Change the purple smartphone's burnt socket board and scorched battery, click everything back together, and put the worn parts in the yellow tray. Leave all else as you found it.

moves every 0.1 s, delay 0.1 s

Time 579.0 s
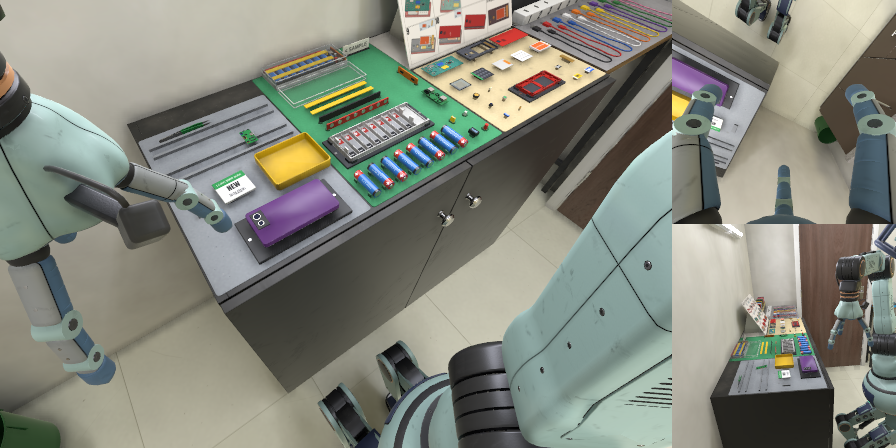C555 R456561283499600500417500444142t500418647i571541647m429541647e543505272

hold
R500498500
R500493500e500493499
R500487499e500486498
R500482500e500481497
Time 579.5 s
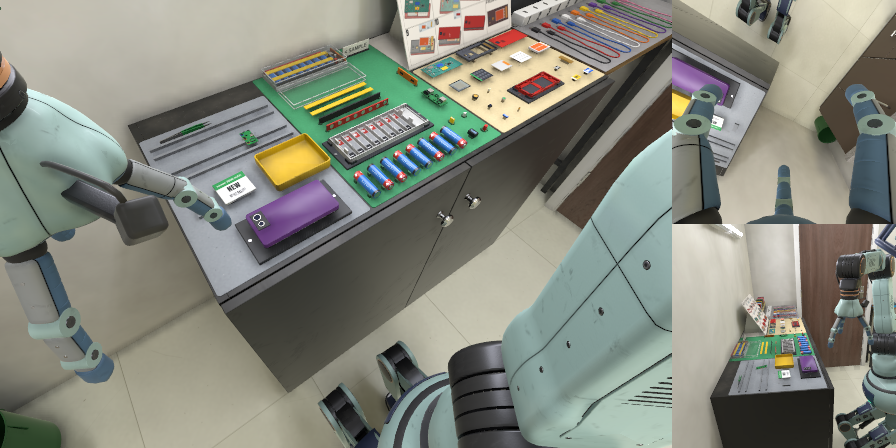C555 R456560283499600500417500444142t500418647i571541647m429541647e542506272

R500478500e500480498
R500474501e499480498
R500476501e499480498
R500479500e500480499
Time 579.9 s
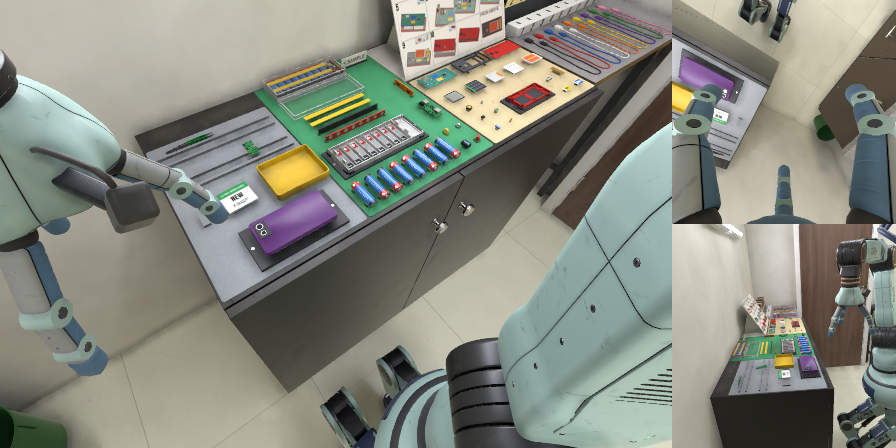C555 R455558284499600500417500444142t500418647i571541647m429541647e541505272

R500480500e500480499
R500480500e500480499
R499479500e500480499
R499479500e500480499
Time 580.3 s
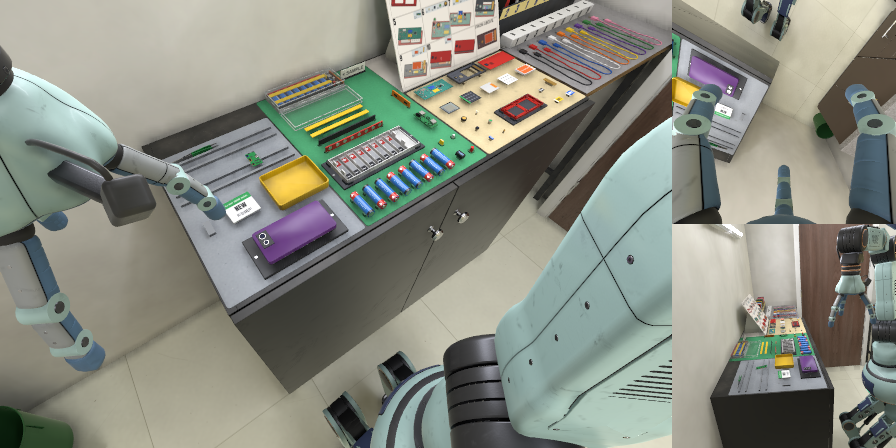C555 R455558285499600500417500444142t500418647i571541647m429541647e541505272

R500480501e500479499
R500481501e501478499
R500479500e501477499
R500479500e501477499
